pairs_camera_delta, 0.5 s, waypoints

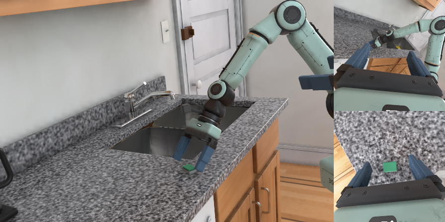R 63 147 1126, -44 89 -11, -57 -19 80, 94. L 324 -82 812, -54 -3 84, 76 -45 47, 94. Camera 702, -11 -95 -29

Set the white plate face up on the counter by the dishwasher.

R: position x=+2 y=-69 z=+28 rotation rx=+6.8 ry=-21.1 rz=-2.7 | L: position x=+0 y=+0 z=+0 rotation rx=+0.1 ry=+0.0 rz=-0.1
